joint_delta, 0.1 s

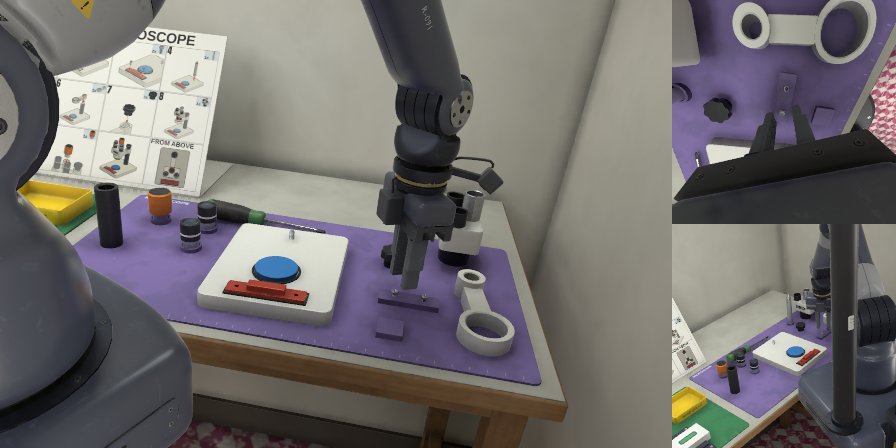R joints 13 55 87 0 38 27, 512 -107 830, -1 0 -100, -65 -76 0, 26. Torso joints 547. Base. Camera -58 -331 1177, 78 46 -43, 54 -84 9

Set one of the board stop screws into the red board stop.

R530520458504520282500
